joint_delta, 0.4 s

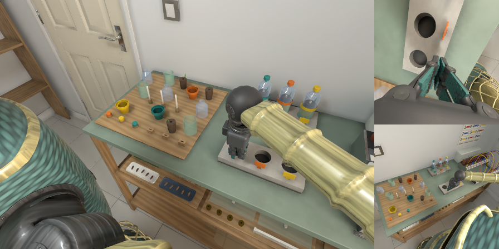R joints 123 71 61 136 91 80 -35, 539 -297 83, 16 1 -99, -98 -13 -16, 2. Torso joints 560. Camera 120 -429 627, 56 45 -70, 59 -81 -5

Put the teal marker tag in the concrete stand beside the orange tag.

R498493497492512505491498
